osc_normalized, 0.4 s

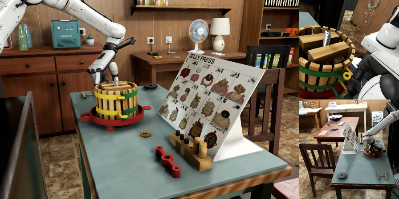R 558 69 95, 12 -18 -98, -91 -41 -3, 0, tips 25 50 154, 26 80 156, 9 63 92, -14 60 81, -31 59 74. Base. Camera 225 -959 414, 44 84 -31, 89 -46 0

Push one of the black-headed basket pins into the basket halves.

[-0.004, 0.002, 0.032, 0.000, 0.000, 0.000, 1.00, 0.000, 0.000, 0.000, 0.000, 0.000, 0.000, 0.000, 0.000, 0.000, 0.000, 0.000, 0.000, 0.000, 0.000, 0.000, 0.000, 0.000, 0.000]
